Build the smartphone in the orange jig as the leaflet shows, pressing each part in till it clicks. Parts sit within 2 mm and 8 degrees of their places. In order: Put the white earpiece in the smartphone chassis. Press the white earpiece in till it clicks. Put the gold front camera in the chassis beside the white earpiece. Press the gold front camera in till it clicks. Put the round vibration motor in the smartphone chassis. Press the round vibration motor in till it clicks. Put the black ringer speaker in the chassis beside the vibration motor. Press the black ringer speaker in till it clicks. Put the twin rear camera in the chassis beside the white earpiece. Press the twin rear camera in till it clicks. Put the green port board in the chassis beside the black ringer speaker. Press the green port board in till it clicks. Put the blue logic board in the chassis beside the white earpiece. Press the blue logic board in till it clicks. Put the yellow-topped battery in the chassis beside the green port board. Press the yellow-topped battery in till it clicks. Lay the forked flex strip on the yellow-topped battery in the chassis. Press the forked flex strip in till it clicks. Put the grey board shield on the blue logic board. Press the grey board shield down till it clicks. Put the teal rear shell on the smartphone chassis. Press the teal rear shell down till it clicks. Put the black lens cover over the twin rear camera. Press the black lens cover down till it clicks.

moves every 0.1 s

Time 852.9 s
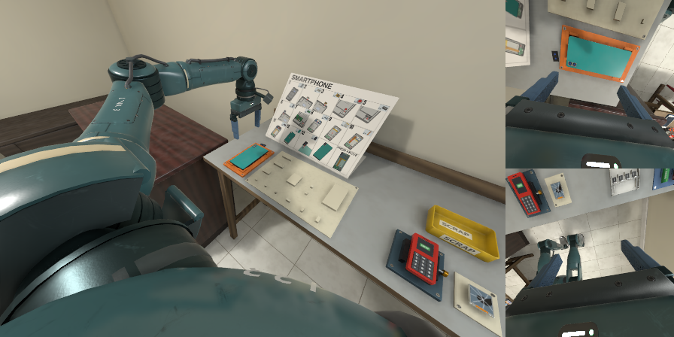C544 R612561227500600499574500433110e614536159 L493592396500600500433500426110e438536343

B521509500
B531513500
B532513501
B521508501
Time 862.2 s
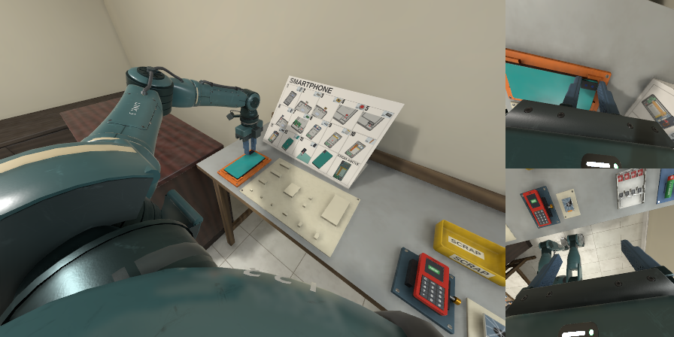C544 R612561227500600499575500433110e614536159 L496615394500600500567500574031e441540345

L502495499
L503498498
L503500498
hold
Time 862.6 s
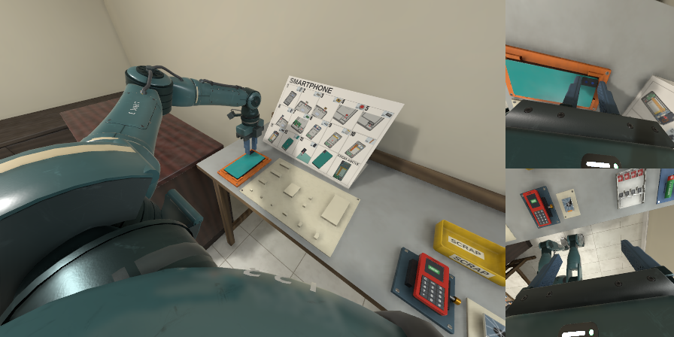C544 R612561227500600499574500433110e614536159 L497614393500600500567500574031e441539345

hold
L500500500500500500469
hold
hold
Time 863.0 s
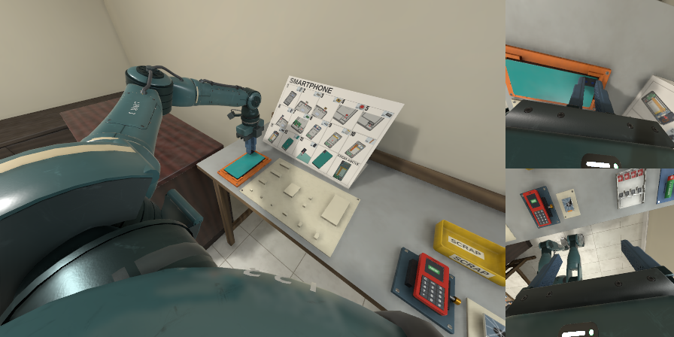C544 R612561227500600499575500433110e614536159 L497614393500600500567500574014e441539345

hold
hold
hold
hold
L500502500
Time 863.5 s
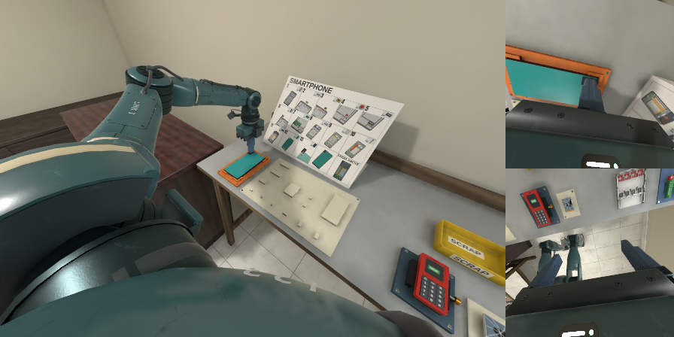C544 R612561227500600499575500433110e614536159 L497614393500600500567500574000e441539345

L500503500
L500504500
L500503500
L500502500
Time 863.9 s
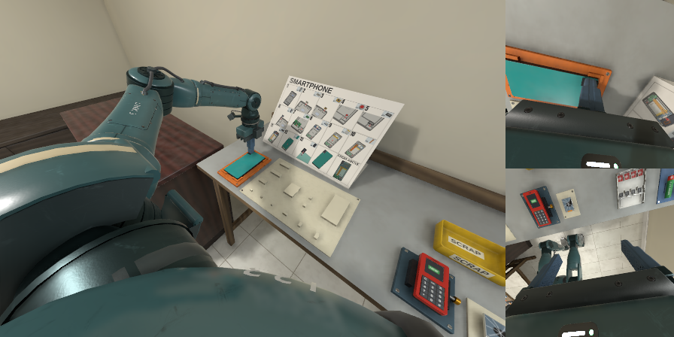C544 R612561227500600499574500433110e614536159 L497615393500600500567500574000e442540345

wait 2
L500505500
L500508500
L500511500
L499512500
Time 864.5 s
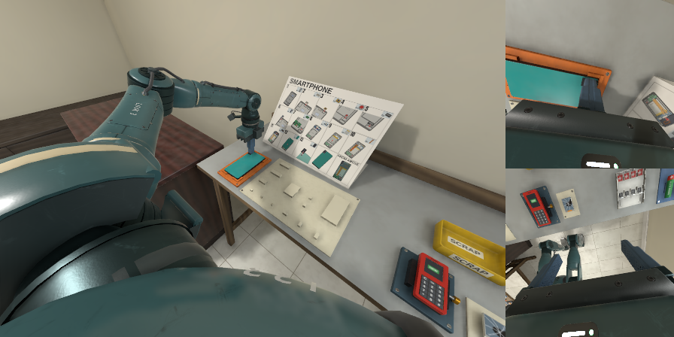C544 R612561227500600500574500433110e614536159 L497616394501600500567499574000e442540346

L499512499
hold
hold
L500502499
L499494499
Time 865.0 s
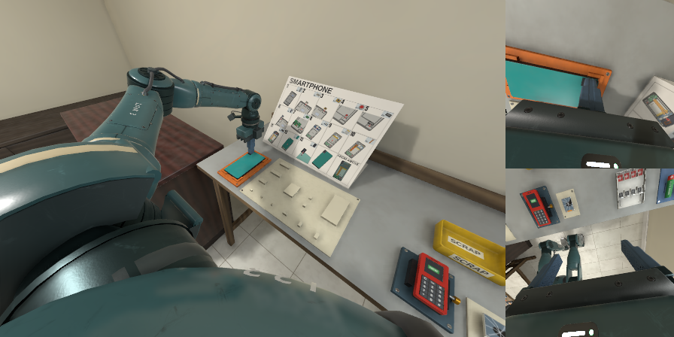C544 R612561227500600499574500433110e614536159 L497615393500600500567500574000e442540345

L498487498e495492498
L497480496500500500540
L493473491500500500540
L489466488500500500540
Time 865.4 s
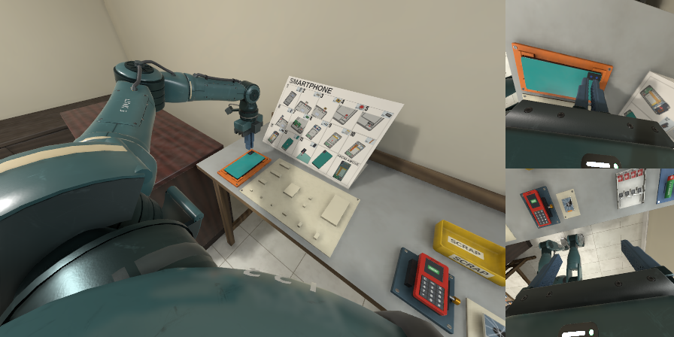C544 R612561227500600499575500433110e613536159 L494607391500600500567500574011e438537344

L487461485500500500540
L487463484500500500540
L488471486499500500540
L491481490499500500540
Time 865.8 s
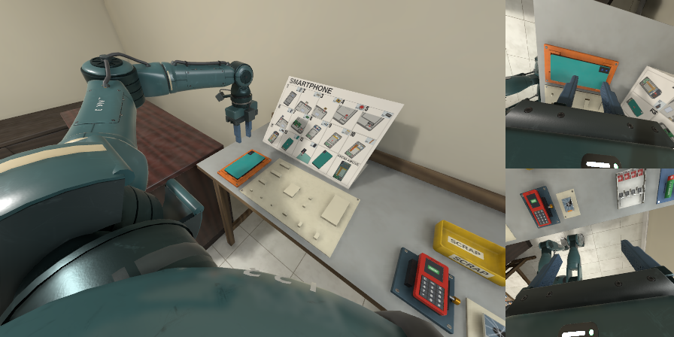C544 R612561227500600499575500433110e614536159 L489593385500600500567500574047e428534340

L495491495500500500540
L498498498500500500540e499496499
L500500500500500500540
L501500500500500500540
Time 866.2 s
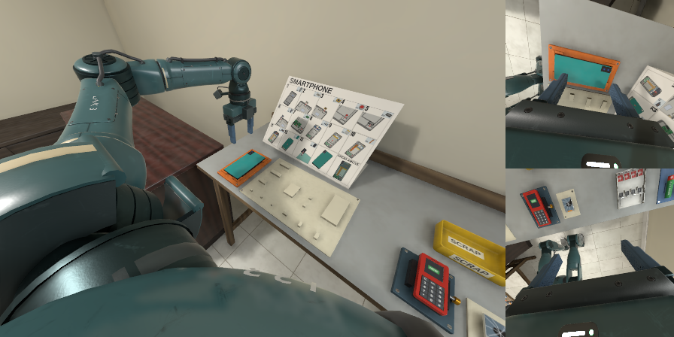C544 R612561227500600499574500433110e614536159 L488591384500600500567499574083e427533339

hold
hold
hold
hold
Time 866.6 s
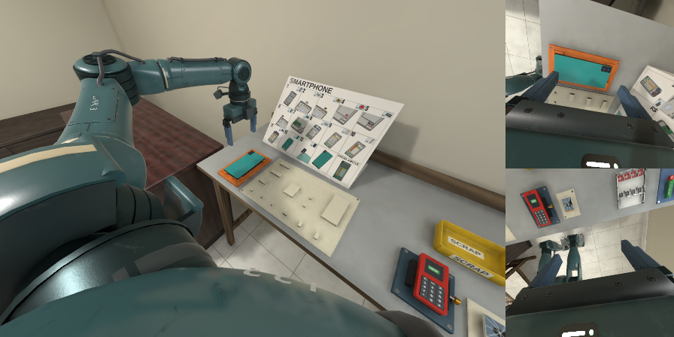C544 R612561227500600499574500433110e614536159 L488591384500600500567500574110e427533339

hold
hold
hold
hold
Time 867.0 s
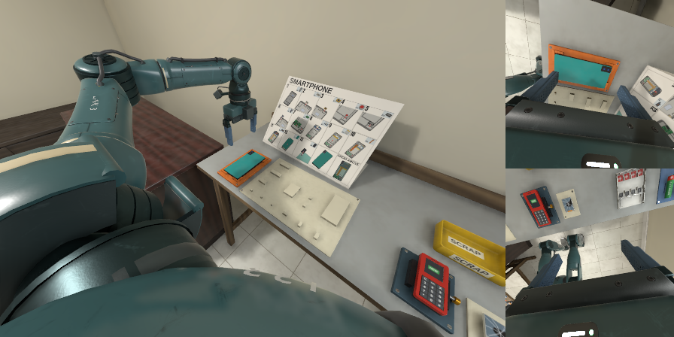C544 R612561227500600499575500433110e614536159 L488591384500600500567500574110e427533339

hold
hold
hold
hold
